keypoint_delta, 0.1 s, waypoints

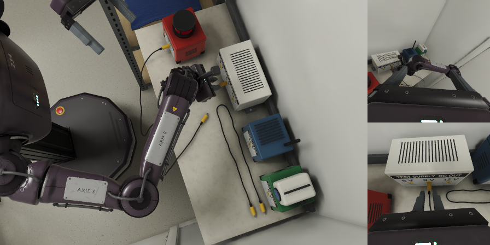R 106 1006 313, 56 79 23, 37 0 -93, 20. L -147 623 311, 68 42 -60, -46 -39 -79, 110. Camera 1082, 0 98 18, 100 0 0

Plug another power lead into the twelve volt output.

R449491461476500525491501533 L500500499500500501500500501
